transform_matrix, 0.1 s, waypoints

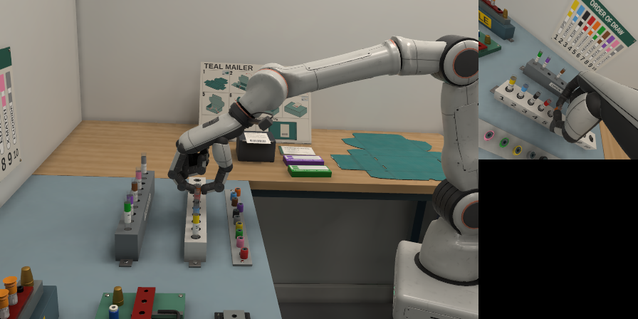R 653 270 80, 6 3 -100, 92 38 6, 0, tips 25 50 155, 26 80 157, 9 64 89, -14 61 80, -31 59 73. Camera 268 1184 514, 29 -90 -33, -95 -32 6
matrix: -0.385 0.921 0.058 0.653 0.923 0.383 0.029 0.270 0.004 0.065 -0.998 0.080; gripper: 0.000; thumb: 0.025 0.050 0.155; index: 0.026 0.080 0.157; middle: 0.009 0.064 0.089; ring: -0.014 0.061 0.080; little: -0.031 0.059 0.073

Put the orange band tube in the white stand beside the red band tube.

matrix: -0.385 0.921 0.058 0.654 0.923 0.384 0.028 0.269 0.004 0.065 -0.998 0.078; gripper: 0.005; thumb: 0.024 0.046 0.154; index: 0.026 0.083 0.156; middle: 0.009 0.063 0.090; little: -0.030 0.059 0.073
